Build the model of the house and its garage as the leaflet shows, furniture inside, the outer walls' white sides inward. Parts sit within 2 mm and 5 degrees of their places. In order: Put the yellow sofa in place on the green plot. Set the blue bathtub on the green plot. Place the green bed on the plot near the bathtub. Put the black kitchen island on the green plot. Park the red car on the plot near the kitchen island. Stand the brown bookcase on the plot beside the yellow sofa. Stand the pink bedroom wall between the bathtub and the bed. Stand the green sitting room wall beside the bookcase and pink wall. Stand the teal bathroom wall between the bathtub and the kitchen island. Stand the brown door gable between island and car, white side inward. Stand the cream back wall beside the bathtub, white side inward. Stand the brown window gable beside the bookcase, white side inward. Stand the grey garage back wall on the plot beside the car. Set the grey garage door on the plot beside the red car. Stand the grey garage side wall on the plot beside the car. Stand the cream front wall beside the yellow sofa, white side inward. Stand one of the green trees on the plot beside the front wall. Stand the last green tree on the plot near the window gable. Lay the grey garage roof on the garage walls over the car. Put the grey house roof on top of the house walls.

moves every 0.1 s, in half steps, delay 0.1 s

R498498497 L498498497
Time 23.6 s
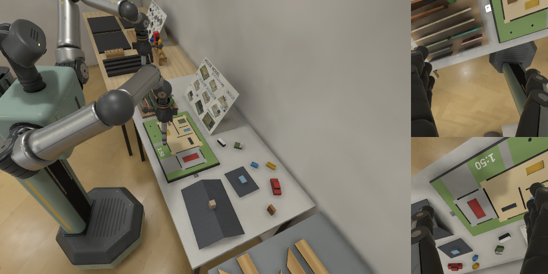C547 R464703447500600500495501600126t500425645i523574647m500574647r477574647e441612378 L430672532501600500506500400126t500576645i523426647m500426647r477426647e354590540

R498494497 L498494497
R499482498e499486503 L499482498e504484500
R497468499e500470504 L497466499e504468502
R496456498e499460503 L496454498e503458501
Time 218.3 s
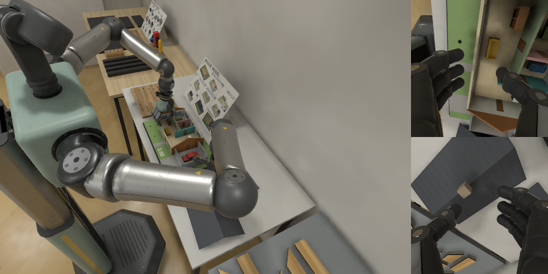C547 R520711382500600500527500596049t500466645i523532646m500533647r477533647e518611314 L456721488490599496585510552047t500534645i523469646m500469646r477469646e402616513

L506486614501476497500t500501500
L504498611502476499500
L508500611502476499500
L508506611503476498500
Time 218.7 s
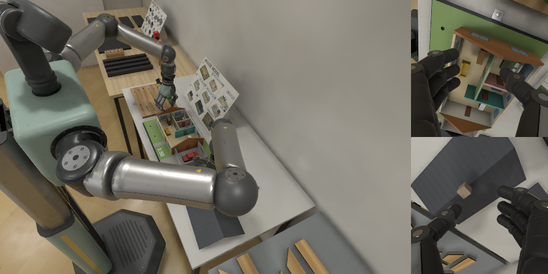C547 R520711382500600500527500596049t500466645i523532646m500533647r477533647e518610315 L458718513493600494574509567055t500538645i523465646m500465646r477465646e396615515

L507514609502478496500
L505522603502478496500
L505528591503480498500
L504532563503486498500
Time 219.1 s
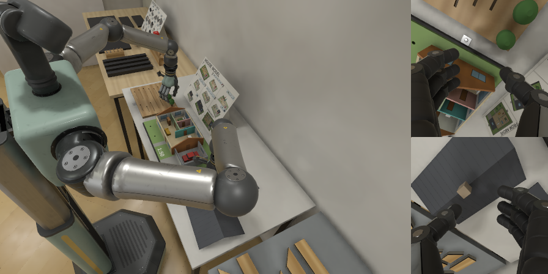C547 R520710382500600500527500596049t500466645i523532646m500533647r477533647e518610315 L459721538496600493561508579055t500538645i523465646m500465646r477465646e400619514

L502530534502492499500
L499520513
L498506501
hold
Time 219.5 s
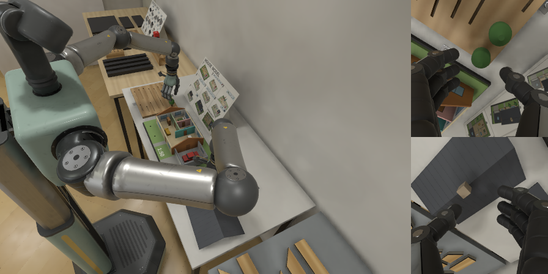C547 R520711382500600500527500596049t500466645i523532646m500533647r477533647e518610314 L460727547497600494556507583055t500538645i523465646m500465646r477465646e406625512

L499498498
hold
hold
hold
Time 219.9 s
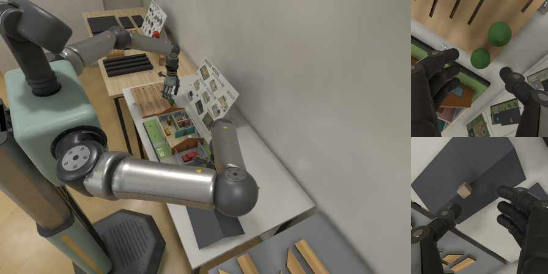C547 R520710382500600500527500596049t500466645i523532646m500533647r477533647e518610314 L460728548497600494556507583055t500538645i523465646m500465646r477465646e407625512

hold
L497496495
hold
hold
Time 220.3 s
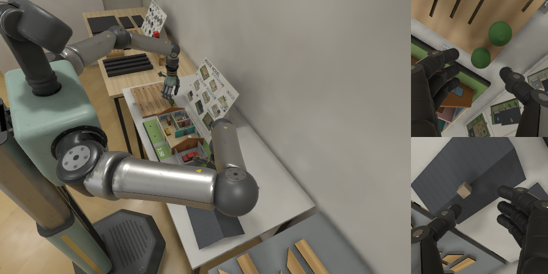C547 R520710382500600500527500596049t500466645i523532646m500533647r477533647e518610314 L460727547497600494556507583055t500538645i523465646m500465646r477465646e406625512

hold
L496512498t500496500i500503500m500503500r500503500
L494524499t500493500i500506500m500506500r500507500
L496532500t500490500i500510500m500510500r500510500
L497534499t500489500i500511500m500511500r500511500
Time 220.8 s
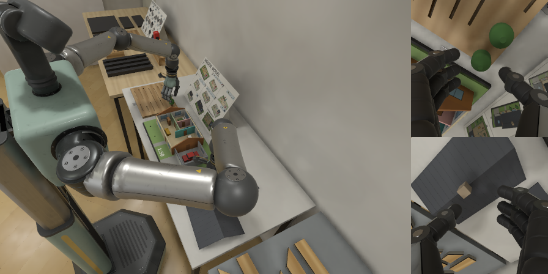C547 R520710382500600500527500596049t500466645i523532646m500533647r477533647e518610314 L460730547497600494556507583051t500535645i523467646m500467646r477467646e407627511

L498528497t500497499i500501500m500501500r500501500
L498518497t500499500i500499500m500499500r500500501
L499508498502500499500t500498500i500501500m500501500r500502500
Lt500499500i500501500m500500501r500501500
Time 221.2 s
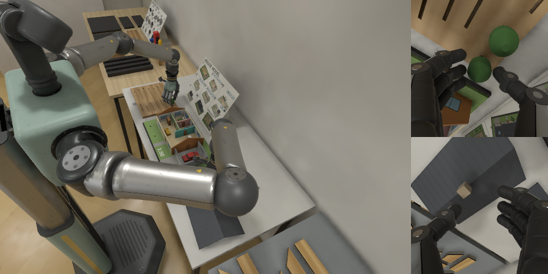C547 R520710382500600500527500596049t500466645i523532646m500533647r477533647e518610314 L460737548497600494556507583037t500528645i523473646m500473646r477473646e409631510

Lt500495499i500503500m500502500r500502499
Lt500498500r500503500
Lt500499500i500499500m500501500r500501500
L498494497t500497500i500501500m500503500r500502500
L496476498t500500501m500501500
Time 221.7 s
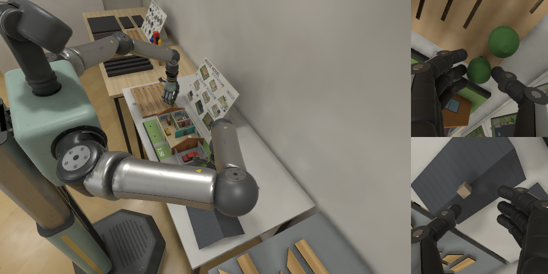C547 R520710382500600500527500596049t500466645i523532646m500533647r477533647e518610314 L460737548497600495556506583033t500525644i523475646m500475646r477477646e408632510

L495456496i500500501r500500501
L494430487500498500500t500497499i500502500m500502500r500502500
L490410473500494500500t500492497i500504499m500504499r500504499
L484410449500488500500t500490497i500505499m500505499r500506499
